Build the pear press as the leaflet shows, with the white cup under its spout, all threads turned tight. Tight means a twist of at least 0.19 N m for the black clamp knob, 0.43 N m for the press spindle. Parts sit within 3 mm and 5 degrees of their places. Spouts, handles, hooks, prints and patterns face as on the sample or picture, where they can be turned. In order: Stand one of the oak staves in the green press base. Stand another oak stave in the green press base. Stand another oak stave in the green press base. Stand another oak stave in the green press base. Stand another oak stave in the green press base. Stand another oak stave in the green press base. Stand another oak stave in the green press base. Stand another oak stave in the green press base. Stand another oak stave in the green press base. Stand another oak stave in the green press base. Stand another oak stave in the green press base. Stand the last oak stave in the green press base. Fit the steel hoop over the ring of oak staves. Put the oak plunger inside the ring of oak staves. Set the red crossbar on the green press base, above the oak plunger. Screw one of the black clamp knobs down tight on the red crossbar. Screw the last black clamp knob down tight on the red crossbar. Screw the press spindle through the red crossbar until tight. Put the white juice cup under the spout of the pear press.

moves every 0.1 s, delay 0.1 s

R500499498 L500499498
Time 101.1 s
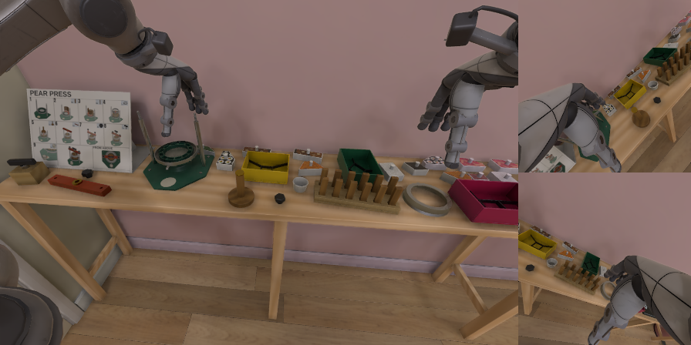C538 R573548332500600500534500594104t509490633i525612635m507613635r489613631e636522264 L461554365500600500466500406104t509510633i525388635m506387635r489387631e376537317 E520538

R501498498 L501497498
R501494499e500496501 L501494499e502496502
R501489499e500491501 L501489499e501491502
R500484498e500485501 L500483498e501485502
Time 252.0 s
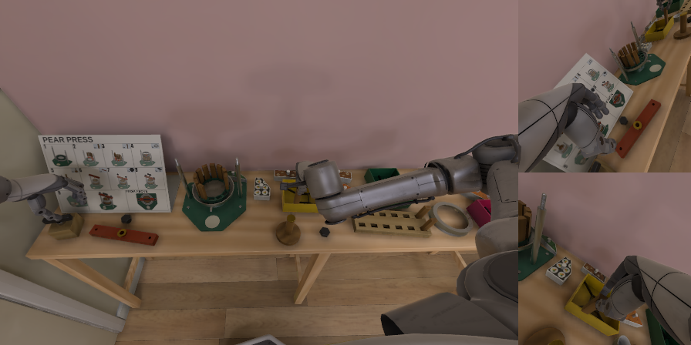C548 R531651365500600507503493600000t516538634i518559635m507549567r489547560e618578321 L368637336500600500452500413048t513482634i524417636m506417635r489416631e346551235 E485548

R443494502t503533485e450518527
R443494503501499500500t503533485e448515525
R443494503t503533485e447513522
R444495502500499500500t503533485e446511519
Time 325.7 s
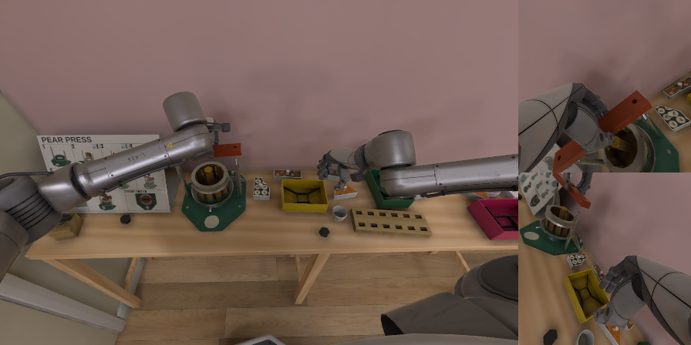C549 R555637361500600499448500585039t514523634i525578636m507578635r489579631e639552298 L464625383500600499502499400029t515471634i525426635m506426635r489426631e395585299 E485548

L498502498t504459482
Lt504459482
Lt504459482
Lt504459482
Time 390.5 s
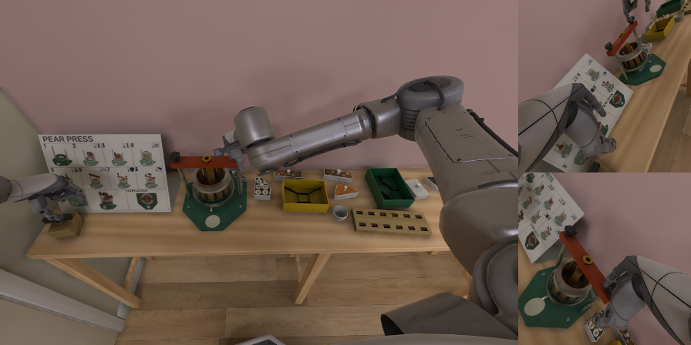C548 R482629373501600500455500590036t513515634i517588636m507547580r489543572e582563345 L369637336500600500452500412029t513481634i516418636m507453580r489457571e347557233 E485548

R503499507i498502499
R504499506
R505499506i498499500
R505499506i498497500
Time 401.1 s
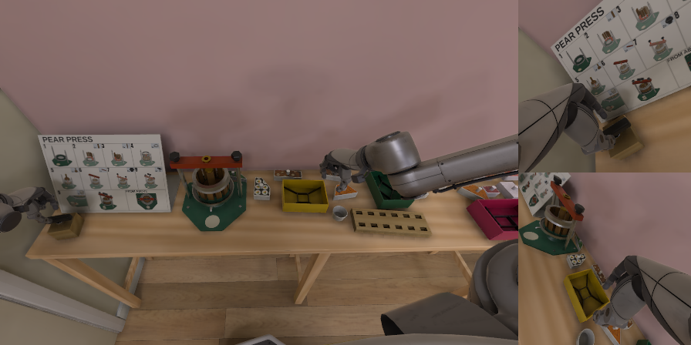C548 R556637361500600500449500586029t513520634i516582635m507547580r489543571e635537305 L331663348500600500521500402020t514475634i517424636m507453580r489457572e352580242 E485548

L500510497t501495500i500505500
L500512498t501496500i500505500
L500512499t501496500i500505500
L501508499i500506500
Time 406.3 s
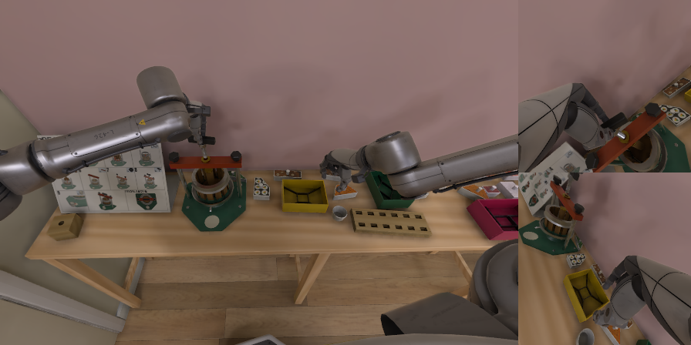C549 R556637361500600500449500586029t513520634i516582635m507547580r489543571e634536305 L457612383499600499490499400004t516465634i518437635m507451568r489453560e387571299 E485548

Lt504467485
L498499498t504467485
L497499498t504467485
Lt504467485i506533483
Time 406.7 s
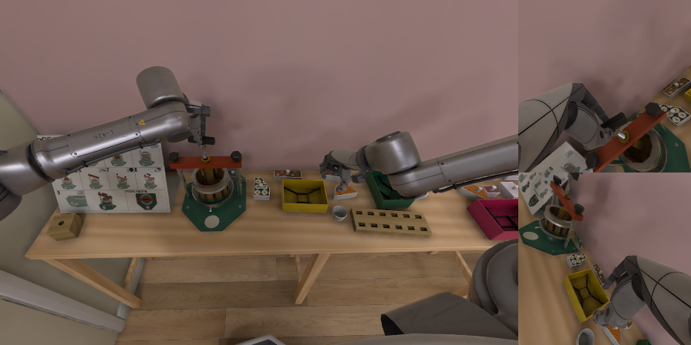C549 R556637361500600500449500586029t513520634i516582635m507547580r489543571e634536305 L456612383499600499490499400004t516464634i518437635m507451568r489453560e387571299 E485548

Lt504467485
Lt504467485
Lt504467485
Lt504467485
Lt504467485
Lt504467485
Lt504467485
Lt504467485
Lt504467485
Lt504467485
L499500499t504467485
L499501499501499498500t504467485
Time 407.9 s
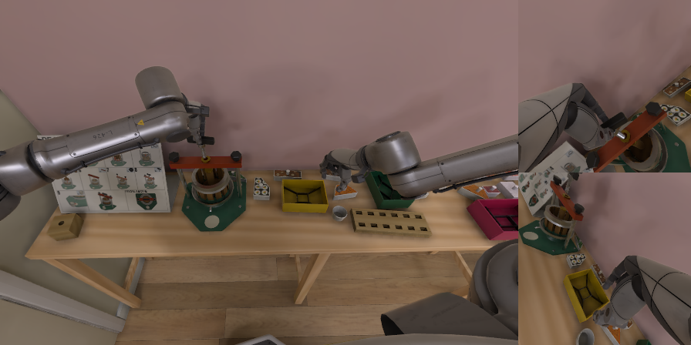C549 R556637361500600500449500586029t513520634i516582635m507547580r489543571e634536305 L456612383499600499490499400004t516464634i517437635m507451568r489453560e387571299 E485548

L499503499t504467485
L499504499501499498500t504467485
L499505499t504467485
L499505499t504467485
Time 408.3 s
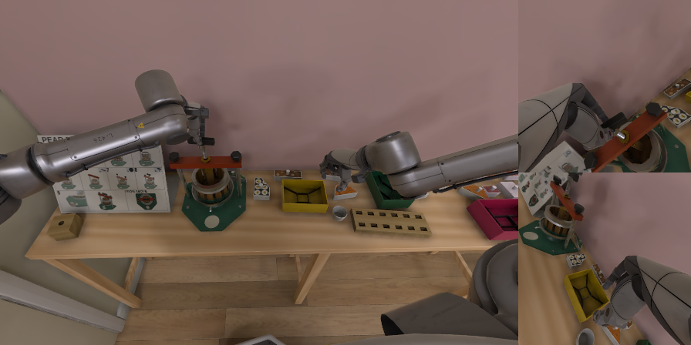C549 R556637361500600500449500586029t513520634i516582635m507547580r489543571e634536305 L456613383501600500492500400004t516464634i517437635m507451568r489453560e387573298 E485548

L500504498t504467485
L500504498t504467485
L499505498t504467485
L499505499t504467485
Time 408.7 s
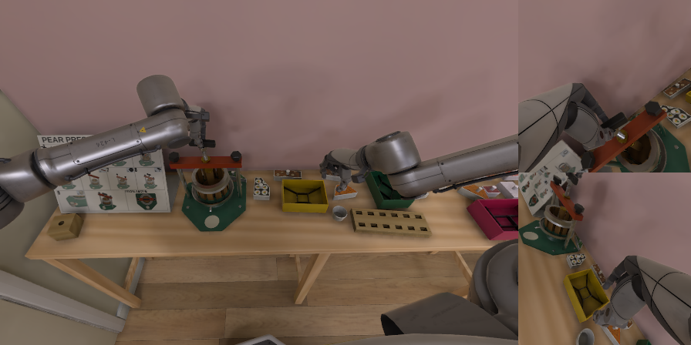C549 R556637361500600500449500586029t513520634i516582635m507547580r489543571e634536305 L456616383501600500492501400004t516465634i517438635m507452568r489453560e387575298 E485548

L499507499t504467486
L499499499t504467485
Lt504467485
Lt504467485
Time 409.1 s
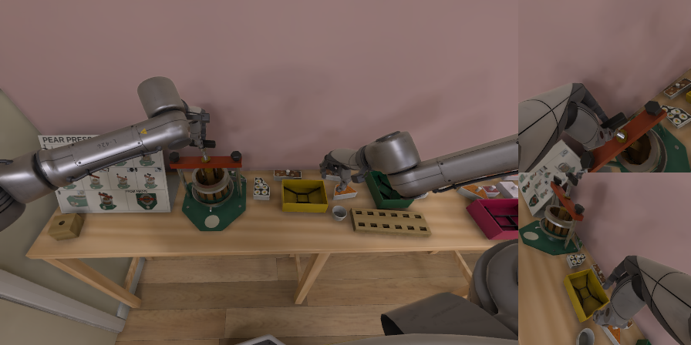C548 R556637361500600500449500586029t513520634i516582635m507547580r489543571e634537306 L456616384501600501492501400004t516465634i517438635m507452568r489453560e387575298 E485548

Lt504466485i506531484
Lt504466485
Lt504466485
L499500499500506500500t504466485
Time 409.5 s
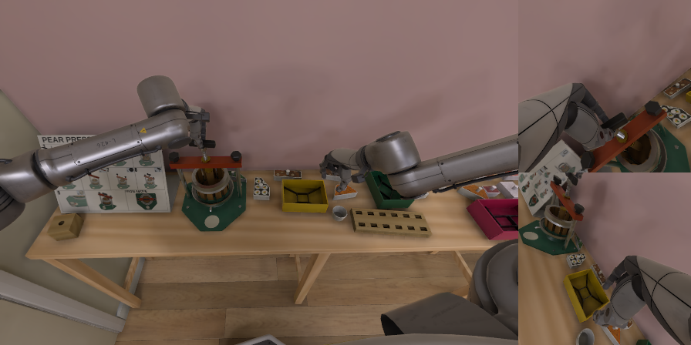C549 R556637361500600500449500586029t513520634i516582635m507547580r489543571e634536305 L456616383501600501492501400004t516465634i518438635m507452568r489453560e387575298 E485548

L499500499500520500500t504466485
L499501499500532500500t504466485
L499501499500536500500t504466485
L499499499500530500500t504466485
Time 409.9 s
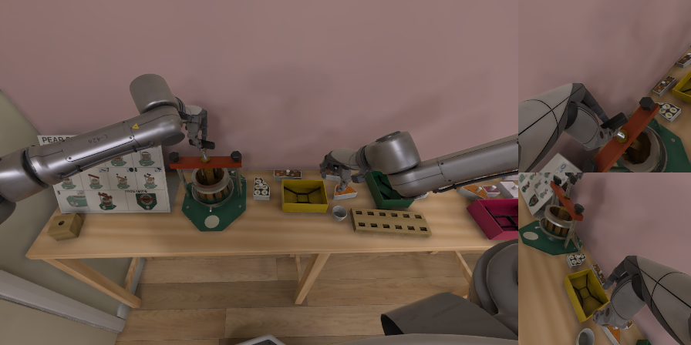C548 R556637361500600500449500586029t513520634i516582635m507547580r489543571e634536305 L457616383501600500462500407004t516465634i518438635m507452568r489453560e383571296 E485548

L499496499500517500500t504466485
L499495499t504466485
Lt504466485
Lt504466485
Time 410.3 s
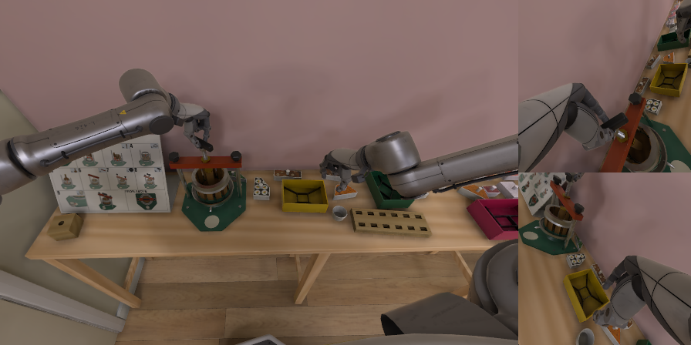C549 R556637360500600500449500586029t513520634i516582635m507547580r489543571e634536305 L457615383500600500444500417004t516465634i518438635m507452568r489453560e382569296 E485548

L499495499t505466485
Lt505466485
L499496499t502480494i503518493
L499498499t500498500i500502500
L501499497t500501500i500499500
L504499493
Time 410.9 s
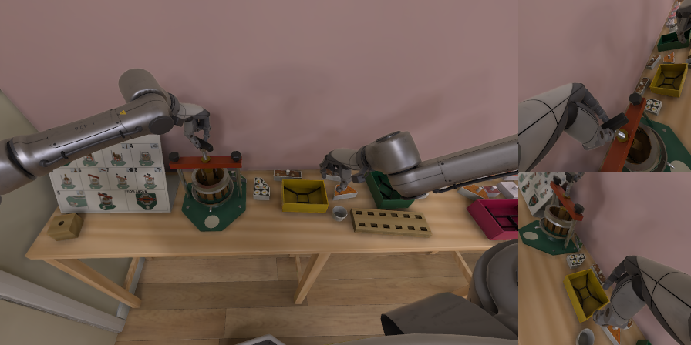C549 R556637360500600500449500586029t513520634i516582635m507547580r489543571e634536305 L457615383501600500444500417006t516466634i518437636m507452568r489453560e382569296 E485548

L506499486t500500499i500500499
L507499477t500501499i500500499
L500500467t499504500i499498499e486501488
L484501460500501501500t499507500i499496498m500502504r500502505
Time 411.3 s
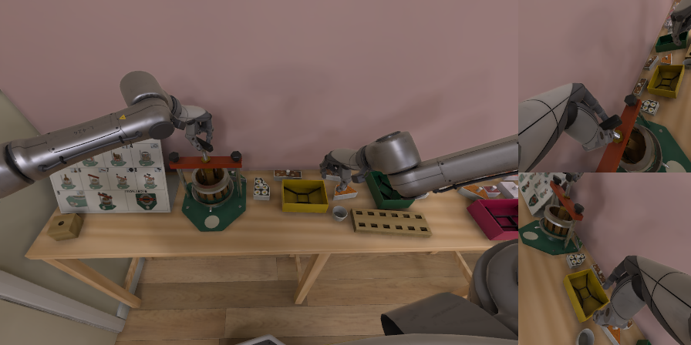C549 R556637360500600500449500586029t513520634i516582635m507547580r489543571e634536305 L459615378501600500444501417010t516467633i517431636m507452568r489453560e381570294 E485548

L468501466t498509501i499492499m500503505
L457501482t498510501i499489499m500499508r500501506
L460501503t498510500i500486499m500500507r500501506
L472502522t498510500i500485499m500499506r500501505
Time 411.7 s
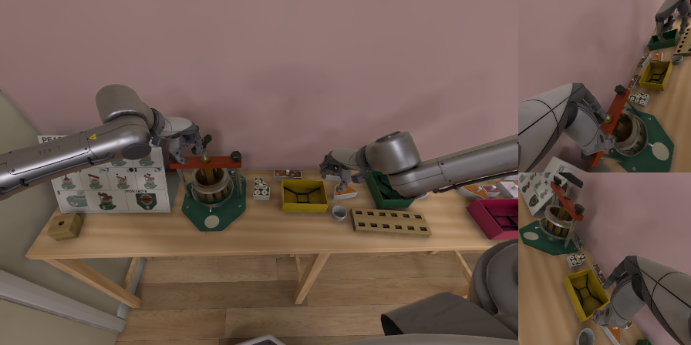C548 R556637361500600500449500586029t513520634i516582635m507547580r489543571e634536306 L447616368500600501443501418026t514478634i516419635m507453575r489455567e369569284 E485548

L493502530t498511500i500484499
L516502527t498511500i500483499m500500502r500501502
L532501513t498511500i500482499
L537500493t498510499i501481498
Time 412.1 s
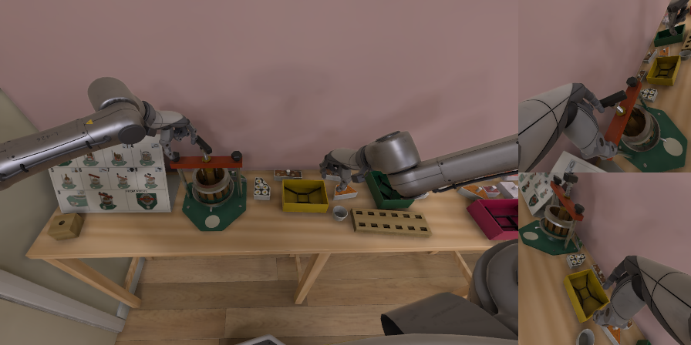C549 R556637361500600500449500586029t513520634i516582635m507547580r489543571e635536305 L447617378500600500443500418048t512492634i516402634m507453580r489457571e376569290 E485548

L529500475i502487498
L511500462i502494499
L490501463t500501500i502501501e480500480
L471501475i501506502
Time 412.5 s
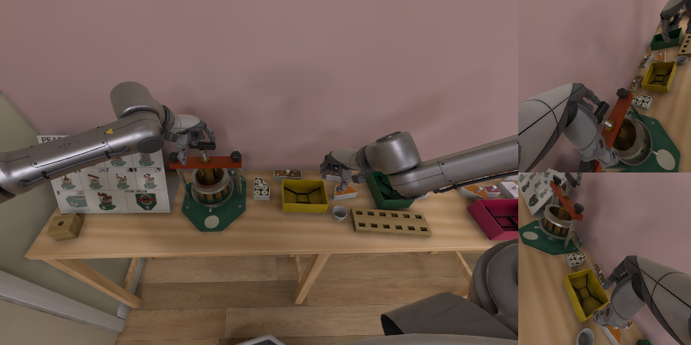C549 R556637360500600500449500586029t513520634i516582635m507547580r489543571e634536304 L455617370499600500443500418065t510500633i516384631m507453580r489457572e375571289 E485548

L463502494i500510503
L465502515i498512503
L480502530i498511503
L500501537i498507502
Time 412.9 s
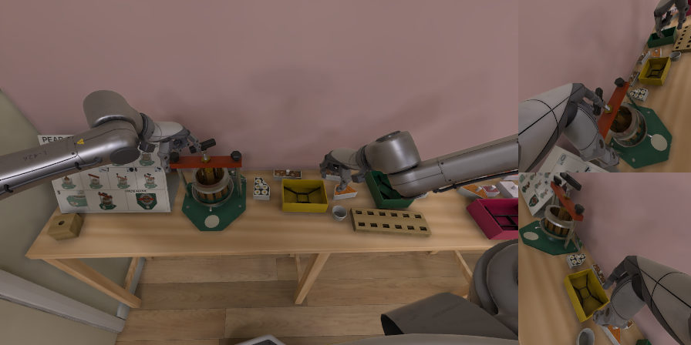C548 R556636361500600500449500586029t513520634i516582635m507547580r489543571e634536306 L443618369500600500443500418059t510500634i518395635m507453580r489457572e369569284 E485548

L520500529i498503501
L534500512i498499500
L536500491i499496499
L527500472i500495499
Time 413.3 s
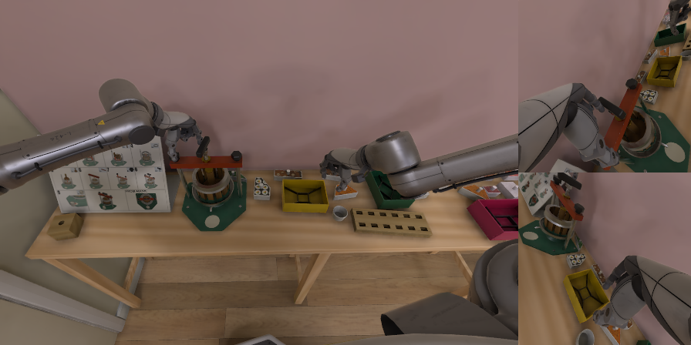C549 R556637360500600500449500586029t513520634i516582635m507547580r489543571e634536304 L451619377500600500443499418056t510500634i514403637m507453580r489457572e377570291 E485548

L508501462i501497499
L486501463i502500500
L469501477i502503500e477496476
L462502498e483489484
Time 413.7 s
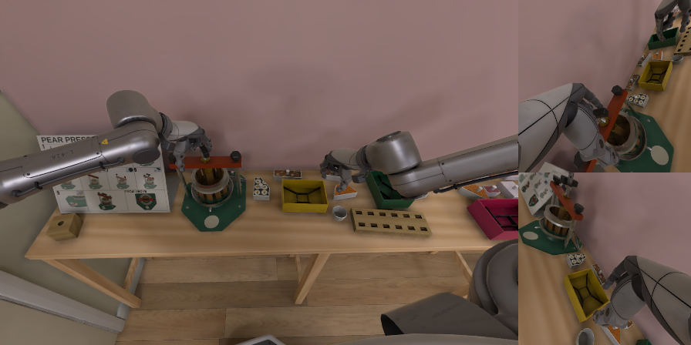C549 R556637360500600500449500586029t513520634i516582635m507547580r489543571e634536305 L452619365499600501443500418060t510500634i516394635m507453580r489457572e369572283 E485548

L468502518i500505501e495491497
L483502533e510496513
L504501535i498502500e521499524
L524500526i498499499
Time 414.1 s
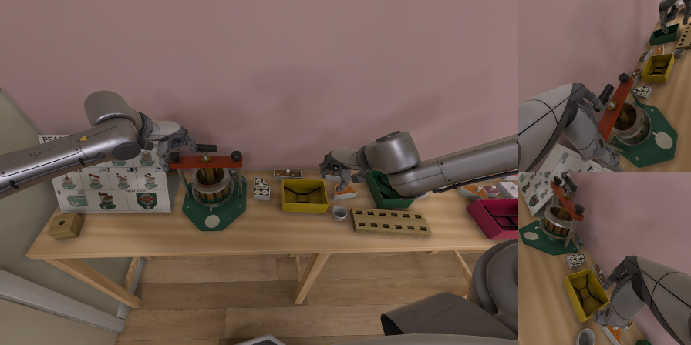C548 R556637361500600500449500586029t513520634i516582635m507547580r489543571e634536306 L443621373500600500443500418056t510500634i518402636m507453580r489457572e372569286 E485548

L534500508i499496499
L535500487i500494499
L524500470i501494500
L504500461i502497500
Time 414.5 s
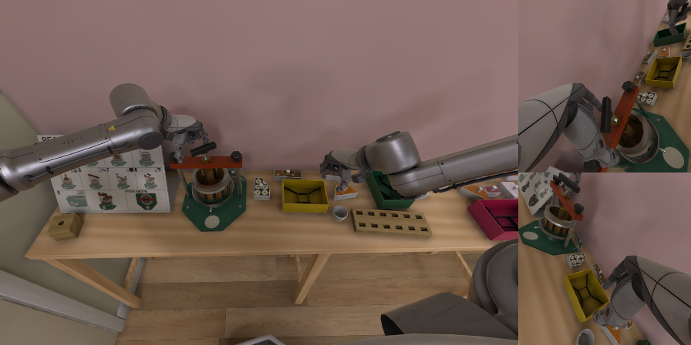C549 R556637360500600500449500586029t513520634i516582635m507547580r489543571e634536304 L454621374500600500443500418059t510500634i514398635m507453580r489457572e377572290 E485548

L483501465i502501501
L467502480
L463502500i500506501
L470502521i499507501
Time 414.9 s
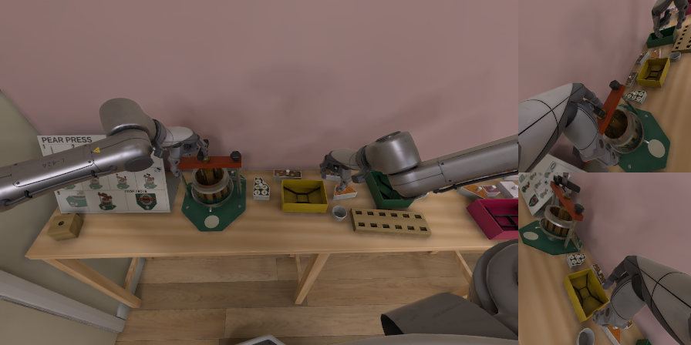C548 R556637361500600500449500586029t513520634i516582635m507547580r489543571e634536305 L449622365500600501443500418061t510500634i517393635m507453580r489457572e370573283 E485548

L487501533
L509501535i499502500
L526501524i499499500e525500526
L536500504i499496499
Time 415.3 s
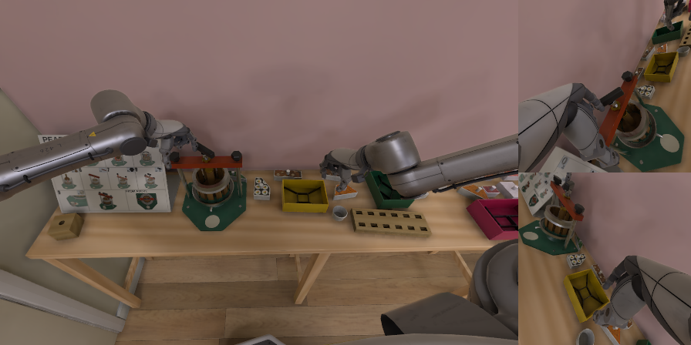C549 R556637361500600500449500586029t513520634i516582635m507547580r489543571e634536305 L445623377500600500443500418055t510500634i516404636m507453580r489457572e375571289 E485548

L533500484i500495499
L521500467i501495499
L502501461i502498500
L480501466
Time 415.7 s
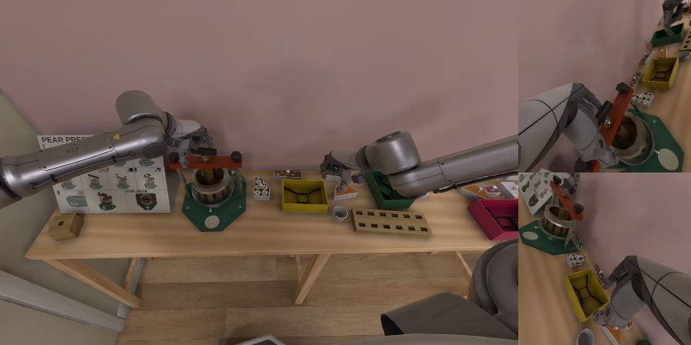C549 R556637360500600500449500586029t513520634i516582635m507547580r489543571e634536304 L455623370499600500443500418060t510500634i515395634m507453580r489457572e374574287 E485548

L466501483i501504501
L462502505
L472502523i499505501
L490501535i499504501
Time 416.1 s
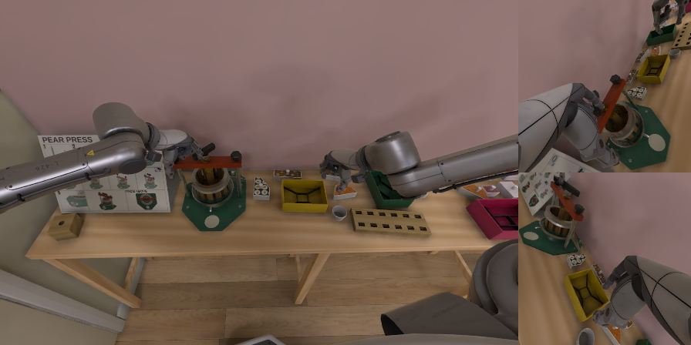C548 R556637361500600500449500586029t513520634i516582635m507547580r489543571e634537306 L444624367500600500443500418058t510500634i518398635m507453580r489457572e369572282 E485548

L512500534i498501500
L529500521
L536501501i499496499
L532501480i500494499e508507505
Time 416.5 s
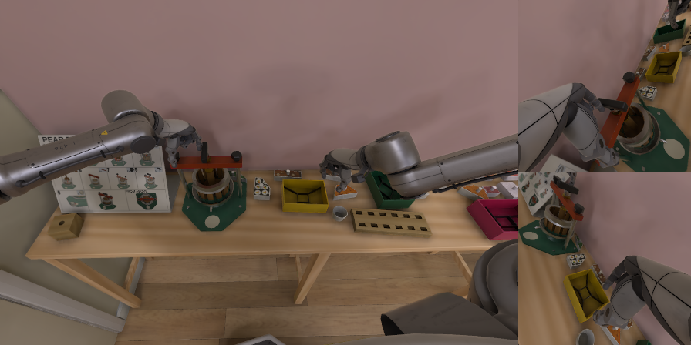C549 R556637361500600500449500586029t513520634i516582635m507547580r489543571e634536305 L447625378500600499443500418056t510500634i515404636m507453580r489457572e376572289 E485548

L522500472i501495500
L510499479i502499500
hold
Li502503501
